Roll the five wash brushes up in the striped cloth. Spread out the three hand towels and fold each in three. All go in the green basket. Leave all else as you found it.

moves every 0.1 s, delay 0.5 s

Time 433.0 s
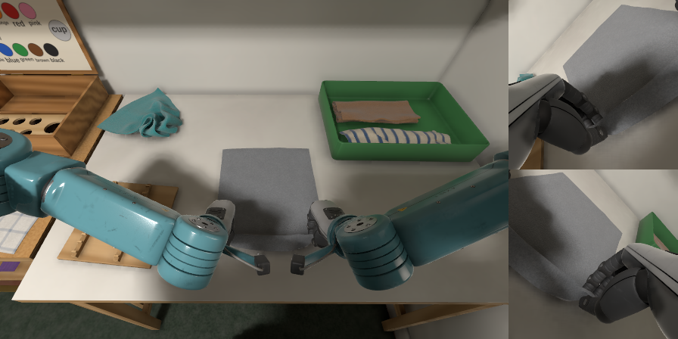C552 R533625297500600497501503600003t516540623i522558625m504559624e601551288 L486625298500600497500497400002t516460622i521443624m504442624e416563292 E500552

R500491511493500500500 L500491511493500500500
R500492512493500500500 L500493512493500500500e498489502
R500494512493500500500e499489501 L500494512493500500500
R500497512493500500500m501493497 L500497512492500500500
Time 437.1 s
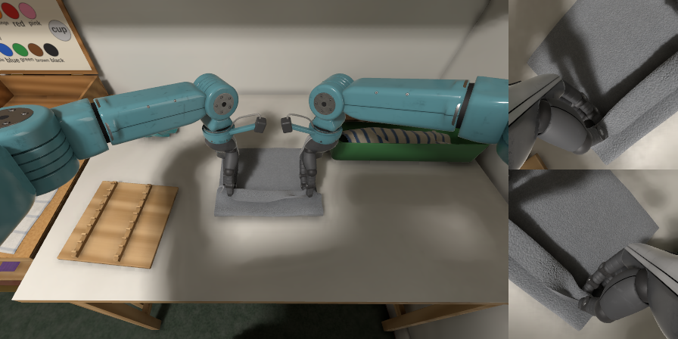C552 R533623325500571429500571571003t516539624i521556625m505557624e586548296 L487623325500571429499429429002t517460623i521444624m504443624e430559297 E500552

R500500501502500500500t499494501i500504501m500504501 L500500502502500500500t499505500i500496500m500497500
R500499502503500500500t500494500i500505500m500505500 L500499502504500500500t500506500i500495500m500495500
R500498502505500500500t500499500i500501500m500501500 L500499501505500500500t500502500i500499500m500498500
R500497501506500500500t500496500i500504500m500504500 L500498501506500500500t500505500i500495500m500495500
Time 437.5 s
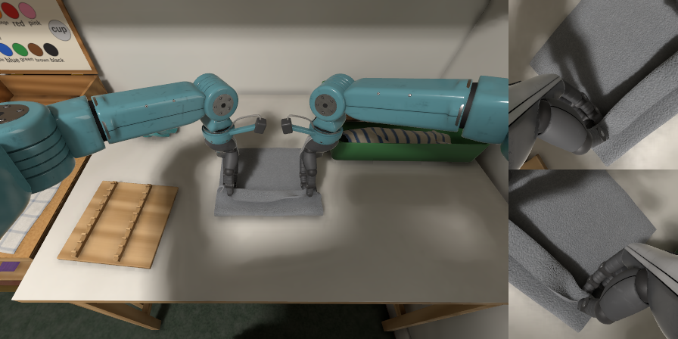C552 R533623325500573431500569573007t516536624i521558625m504559624e586547295 L487623326500573432499432427006t517463623i521442625m504441625e429557297 E500552

R500497501506500500500t500498500i500502500m500501500 L500497502506500500500t500502500i500498500m500498500
R500497503506500500500t500495500i500505500m500505500 L500496503506500500500t500505500i500495500m500495500
R500497503506500500500t500499500i500501500m500501500e503492499 L500496503506500500500t500503500i500498500m500498500
R500496504506500500500t500494500i500505500m500506500 L500496504506500500500t500506500i500495500m500495500
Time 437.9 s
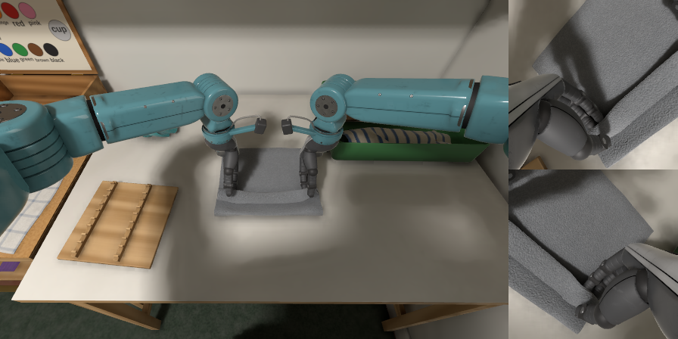C552 R533623326500575434500566575022t515528625i521565626m504565626e587547295 L487623326500575434499434425021t515471624i521435625m504435625e428557297 E500552

R500495505506500501500t500498500i500501500m500501500 L500496505506500500500t500502500i500498500m500498500
R500496508508500500500t500495500i500505500m500504500 L500496508508500500500t500504500i500496500m500496500
R500494513511500500500t500499500i500501500m500501500 L500494513511500500500
R500493519512500500500t500497500i500503500m500503500 L500493519512500500500
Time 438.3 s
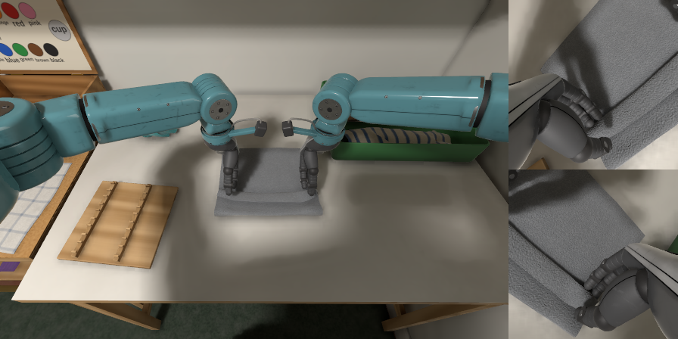C552 R533622327500580440500560580027t515526625i521568626m504568625e589545294 L487622327500580440499440420028t515474624i521432625m504432625e425556297 E500552

R500494523513500500500i500501500 L500494523512500500500t500502500i500498500m500498500
R500495524513500500500t501497500i500502500m500503500 L500495524513500500500
R500496523512500500500i500502500 L500496523513500500500
R500498521511500500500m500501500 L500498521511500499500e501496501
